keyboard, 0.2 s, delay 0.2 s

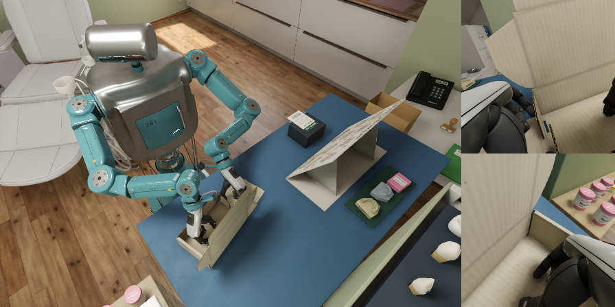R -121 874 360, 43 90 9, -47 31 -83, 20, tips 15 22 124, 15 70 125, 6 43 75. L -41 865 465, -13 87 -47, -84 15 52, 38, tips 14 -10 114, 15 -83 115, 6 -44 75. Base. Camera 898, -5 77 63, 100 6 0

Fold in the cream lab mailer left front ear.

R> r1 z11 index 0 1 0 L> d15 r25 w21 x1
